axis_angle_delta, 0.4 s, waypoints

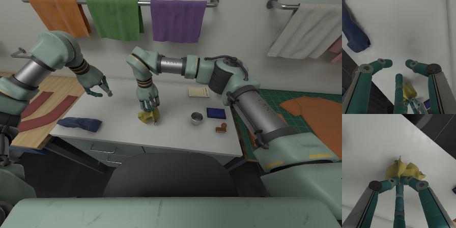R 477 104 540, 0 0 -100, 8 100 0, 2, tips 0 -8 147, 9 5 147, -7 6 147. L 532 323 598, 25 -4 -97, 97 -1 25, 34, tips 0 25 147, 22 -12 146, -22 -12 147. Base. Head 0 52. Camera 102 3 973, 62 0 -79, 0 -100 0

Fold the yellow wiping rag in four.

right position: -4.4 0.0 1.2; rotation: -0.08 0.02 -1.00 1.4; gripper: 1.1; thumb: 0.0 1.8 -1.0; index: -2.2 -1.3 -1.5; middle: 2.1 -1.4 -1.5
left gripper: 3.4; thumb: 0.0 0.0 0.0; index: 0.0 0.0 0.0; middle: -0.1 -0.1 0.0
base: 0.0 0.0 0.0
